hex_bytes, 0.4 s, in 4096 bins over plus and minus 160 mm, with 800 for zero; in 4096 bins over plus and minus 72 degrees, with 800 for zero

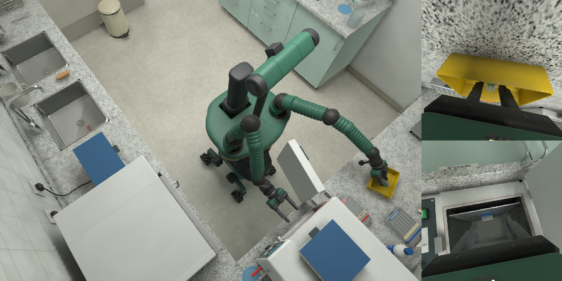R 430 1455 216, 69 38 -61, 66 0 75, 73. L 1044 1581 426, 55 71 -43, 62 0 79, 39. Base. Camera 1766, 0 92 40, 100 0 0

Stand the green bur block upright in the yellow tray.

8008008008008008005616E08095E8800800800A62800800800
